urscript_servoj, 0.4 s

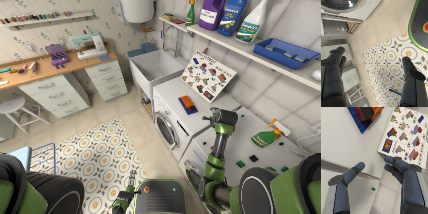R joints 17 1 125 0 -108 -6, 554 -359 954, 83 -18 -53, 53 -8 84, 44, tips 0 -31 146, 12 30 147, -12 30 147. L joints -7 -34 73 -2 -33 8, 202 220 512, 72 0 -69, -69 0 -72, 126, tips 0 75 145, 12 -74 147, -12 -74 147. Torso joints 595. Base. Head 0 52. Camera 107 0 1595, 62 0 -78, 0 -100 0
servoj([0.3051, 0.0127, 2.1846, 0.0010, -1.8864, -0.1117]) # right
rq_move(167) # right
set_thumb([0.000, -0.031, 0.146]) # right
set_index([0.012, 0.030, 0.147]) # right
set_middle([-0.012, 0.030, 0.147]) # right
servoj([-0.1212, -0.5932, 1.2825, -0.0268, -0.5847, 0.1421]) # left
rq_move(0) # left
set_thumb([0.000, 0.075, 0.145]) # left
set_index([0.012, -0.074, 0.147]) # left
set_middle([-0.012, -0.074, 0.147]) # left
set_torso([0.595])
set_base([0.000, 0.000, 0.0000])
set_head([0.0011, 0.8993])

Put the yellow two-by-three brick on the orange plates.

servoj([0.5166, 0.0883, 2.0964, 0.4466, -1.8995, 0.4624]) # right
set_thumb([0.000, -0.030, 0.146]) # right
set_index([0.012, 0.030, 0.146]) # right
servoj([-0.1226, -0.5932, 1.2826, -0.0274, -0.5850, 0.1441]) # left
set_base([0.000, 0.000, 0.0003])
